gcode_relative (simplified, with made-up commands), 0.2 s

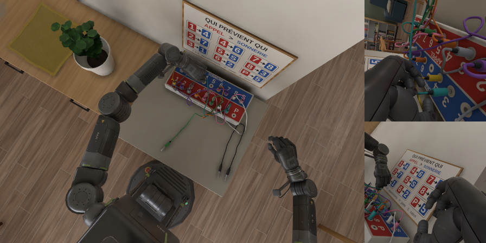R 611 -173 197, 34 72 -60, 25 55 80, 10, tips 17 29 106, 18 65 108, 6 43 74, -10 41 66, -21 39 60. L 686 251 108, 50 -5 -87, 9 100 0, 11, tips 17 -29 107, 17 -65 108, 6 -44 75, -10 -40 66, -21 -39 59. Base. Camera 339 72 1050, 12 10 -99, 64 -77 0

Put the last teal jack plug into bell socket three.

T1 G91 G1 X0.0 Y0.0 Z0.0 A0.0 B0.0 C0.0 S10.6
T2 G91 G1 X0.0 Y0.0 Z0.0 A0.0 B0.0 C0.0 S11.0
T2 M100 (middle) 1.4 0.5 0.0
